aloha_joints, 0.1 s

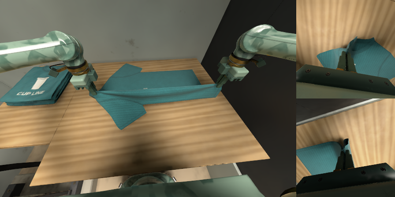R joints 120 65 -113 96 127 -99 -30, 518 -395 133, 1 1 -100, -100 1 -1, 3. L joints 111 45 -101 101 127 -101 -3, 523 222 131, 0 0 -100, 100 0 0, 4. Torso joints 238. Base. Head -5 52. Camera 185 -7 484, 61 -5 -79, -9 -100 0
[1.942, 0.783, -1.765, 1.768, 2.209, -1.770, -0.051, 0.03, 2.098, 1.127, -1.965, 1.671, 2.223, -1.723, -0.519, 0.03, 0.238, 0.000, 0.000, 0.000, -0.088, 0.907]

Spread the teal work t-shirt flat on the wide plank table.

[1.976, 0.747, -1.754, 1.682, 2.269, -1.818, -0.079, 0.02, 2.121, 1.072, -1.949, 1.583, 2.280, -1.776, -0.531, 0.03, 0.238, 0.000, 0.000, 0.000, -0.086, 0.906]
